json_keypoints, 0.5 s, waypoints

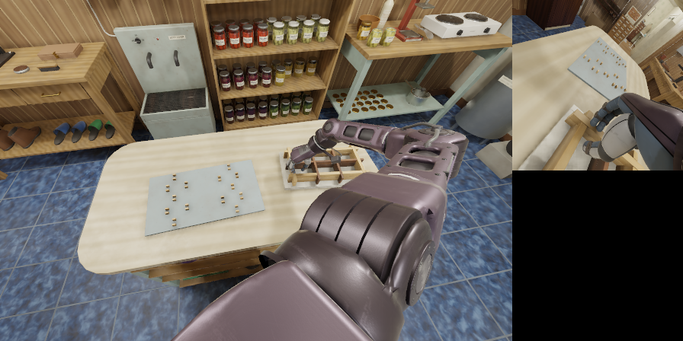R 303 -468 70, -3 -6 -100, 65 76 -6, 22, tips 13 22 105, 19 56 105, 5 56 105, -8 34 55, -18 33 50. Base. Head -44 55. Camera 101 -53 679, 42 -40 -82, -70 -72 0
{"arm": {"points": [307.4, -461.5, 190.1, 289.9, -483.9, 71.7, 317.0, -452.4, 69.1], "thumb": [12.7, 21.6, 104.7], "index": [19.4, 55.6, 104.6], "middle": [5.2, 56.0, 104.8], "ring": [-8.1, 34.2, 55.2], "little": [-18.1, 32.6, 50.2]}, "base": [0.0, 0.0, 0.000], "head": [-0.771, 0.955]}

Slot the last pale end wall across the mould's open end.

{"arm": {"points": [299.3, -472.0, 248.0, 273.6, -503.2, 130.4, 316.0, -454.0, 126.1], "thumb": [12.7, 10.6, 104.7], "index": [20.1, 67.9, 105.6], "middle": [5.3, 69.0, 105.4], "ring": [-8.1, 34.2, 54.8], "little": [-17.9, 32.6, 50.3]}, "head": [-0.769, 0.955]}
